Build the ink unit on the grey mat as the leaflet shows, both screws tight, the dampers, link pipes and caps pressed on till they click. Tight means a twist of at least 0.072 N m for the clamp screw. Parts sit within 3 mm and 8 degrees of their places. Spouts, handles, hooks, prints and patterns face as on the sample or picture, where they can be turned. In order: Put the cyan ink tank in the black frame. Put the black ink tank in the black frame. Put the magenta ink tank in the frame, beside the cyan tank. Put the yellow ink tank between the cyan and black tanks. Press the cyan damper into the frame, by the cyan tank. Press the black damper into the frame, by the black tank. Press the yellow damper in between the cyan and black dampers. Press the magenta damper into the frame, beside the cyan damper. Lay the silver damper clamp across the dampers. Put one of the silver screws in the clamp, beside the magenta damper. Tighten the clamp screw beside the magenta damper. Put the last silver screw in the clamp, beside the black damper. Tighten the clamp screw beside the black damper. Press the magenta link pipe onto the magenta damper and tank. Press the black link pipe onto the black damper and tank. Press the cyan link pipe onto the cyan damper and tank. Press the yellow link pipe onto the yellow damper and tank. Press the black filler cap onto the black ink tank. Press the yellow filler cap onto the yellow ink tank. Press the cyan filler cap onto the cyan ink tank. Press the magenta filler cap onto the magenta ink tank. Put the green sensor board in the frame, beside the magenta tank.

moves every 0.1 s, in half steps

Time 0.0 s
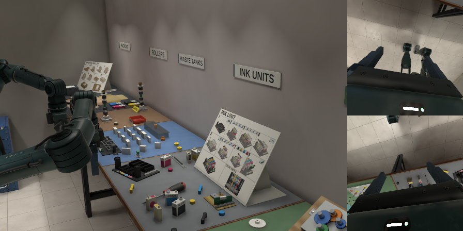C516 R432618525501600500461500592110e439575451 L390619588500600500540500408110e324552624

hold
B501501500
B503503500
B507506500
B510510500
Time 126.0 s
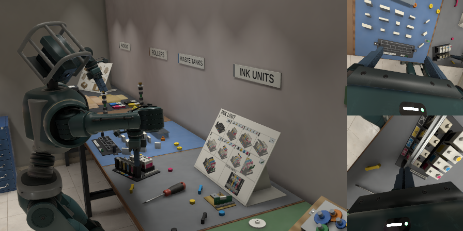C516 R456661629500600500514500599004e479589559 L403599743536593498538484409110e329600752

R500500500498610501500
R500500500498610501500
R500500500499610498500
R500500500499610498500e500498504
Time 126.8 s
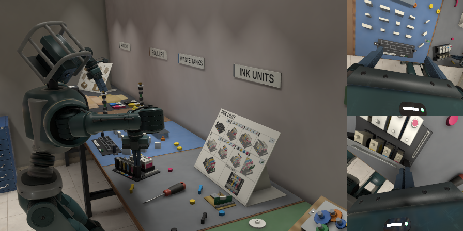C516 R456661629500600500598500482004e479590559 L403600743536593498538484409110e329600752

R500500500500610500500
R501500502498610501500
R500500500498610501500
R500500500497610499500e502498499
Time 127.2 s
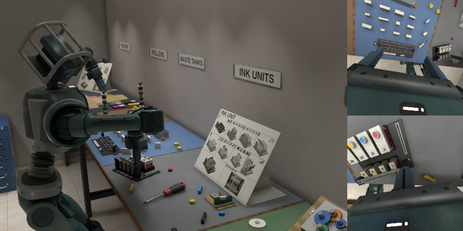C516 R456661629500600500555500416004e479591559 L403600743536593498538484409110e329600752

R500500500497610499500
R500500500500610500500
R500500500500610500500e499502498
R500500500498610501500
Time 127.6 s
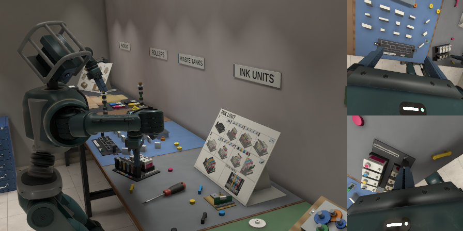C516 R456661629500600500478500402004e479591558 L403600743536593498538484409110e329600752

R500500500498602501500
R500500500500566500500
hold
R500500500500504500500
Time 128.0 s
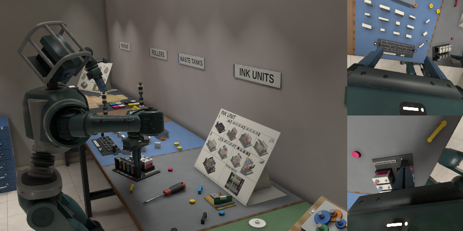C516 R456661629500600500434500425004e479592558 L403600743536593498538484409110e329600752

hold
hold
R500496500
R500494500500500500511
hold
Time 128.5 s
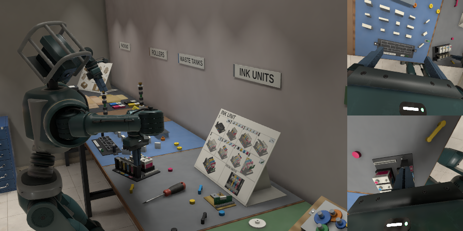C516 R456660629500600500434500425004e479592558 L403600743536593498538484409110e329600752

hold
hold
hold
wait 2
R500500500500492500500
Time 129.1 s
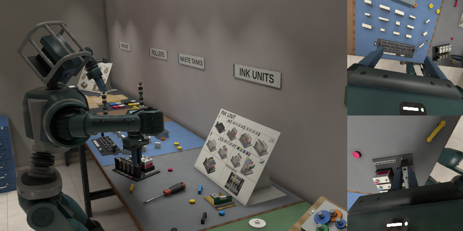C516 R456660629500600500434500424015e479592558 L403600743536593498538484409110e329600752

R500500500500454500500e501492497
R500500500502414499500
R500500500502396499500
R500500500500392500500
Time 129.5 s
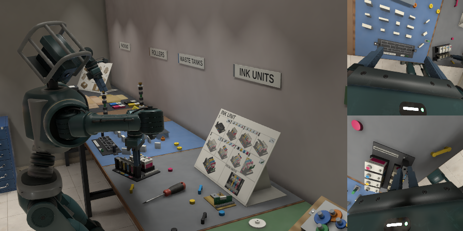C516 R456660629500600500489500401015e479591558 L403600743536593498538484409110e329600752

R500500500500390500500e501494502
R500500500502388499500
R500500500502390499500
R500502500502390499500e499496503
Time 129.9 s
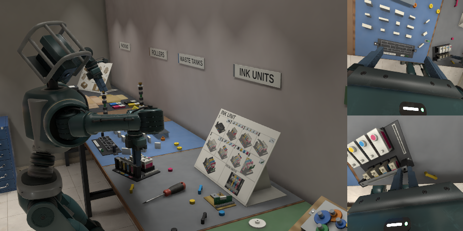C516 R456660629500600500564500423015e479590558 L403600743536593498538484409110e329600752

R500502500502390499500
R500500500502390499500
R500498500500390500500
R500500500500390500500e501494502
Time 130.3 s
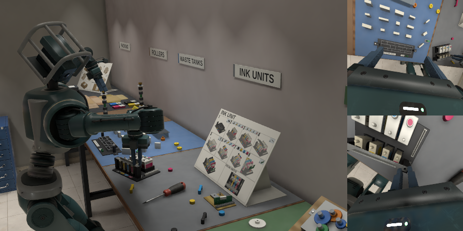C516 R456660629500600500600500494015e479590558 L403599743536593498538484409110e329600752

R500502500502390499500
R500500500502390499500
R500500500500390500500
R500500500500390500500e500494504
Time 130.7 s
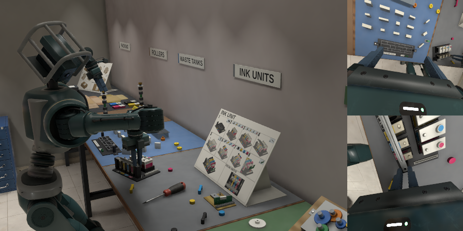C516 R456660629500600500574500568015e479590559 L403600743536593498538484409110e329600752

R500502500502390499500
R500500500502390499500
R500500500500390500500
R500500500500390500500e500494504
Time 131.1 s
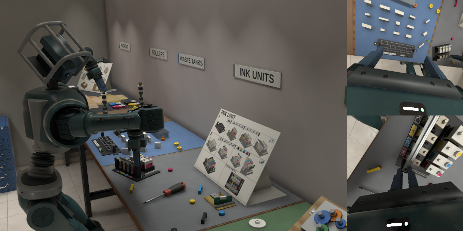C516 R456660629500600500502500600015e479589559 L403600743536593498538484409110e329600752

R500502500500390500500
R500500500502390499500
R500500500502390499500
R500500500502390499500e499494498
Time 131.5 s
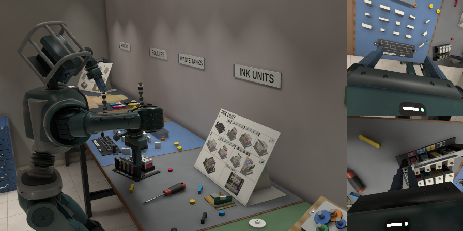C516 R456660629500600501429500571015e479589559 L403600743536593498538484409110e329600752

R500502500500390500500
R500500500500398500500
R500500500500434500500
hold
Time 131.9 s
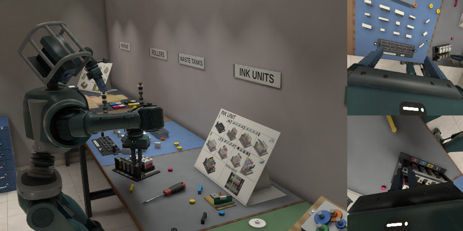C516 R456661629500600500402500519015e479588559 L403600743536593498538484409110e329600752

R500500500500496500500
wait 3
R501502502
hold
hold
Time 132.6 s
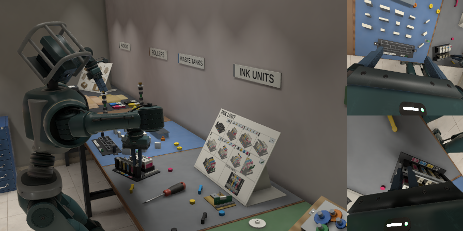C516 R456661629500600500402500519015e479589559 L403600743536593498538484409110e329600752

R500500500500500500493
hold
hold
hold
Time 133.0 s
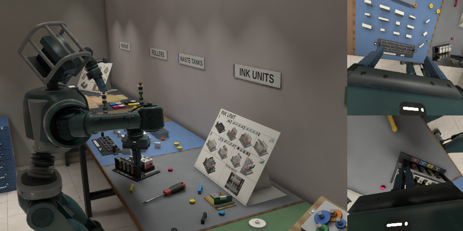C516 R456661629500600500402500519005e479589559 L403600743536593498538484409110e329600752

R500500500500508500500
R500500500500544500500
R500500500500584500500e500496500
R500500500498606501500
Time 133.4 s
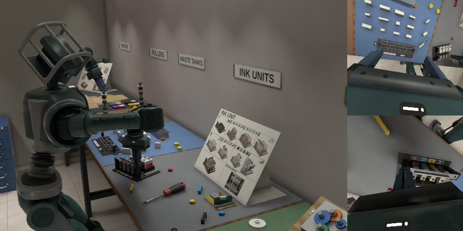C516 R456661629500600500412500548005e479589559 L403599743536593498538484409110e329600752

R500500500498610501500
R500500500498610501500
R500500500500610500500e499500498
R499500498500610500500
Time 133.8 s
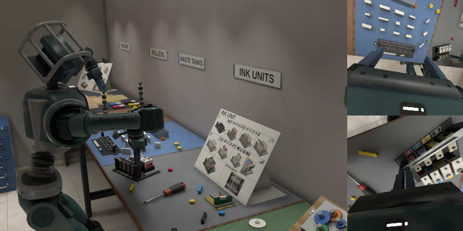C516 R456661629500600500474500597005e479589559 L403600743536593498538484409110e329600752

R499500498498610501500
R500500500498610501500
R500502500498610501500e500500504
R500500500498612501500
